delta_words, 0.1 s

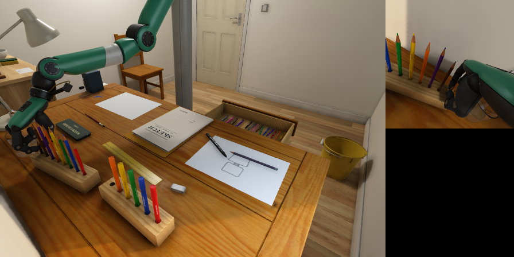R -506 416 532, 7 99 -13, -54 -7 -84, 0, tips 25 44 133, 28 70 136, 9 56 78. Camera 580, 0 53 85, 100 0 0

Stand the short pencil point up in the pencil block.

R open 6t500494500i500507499m500499502
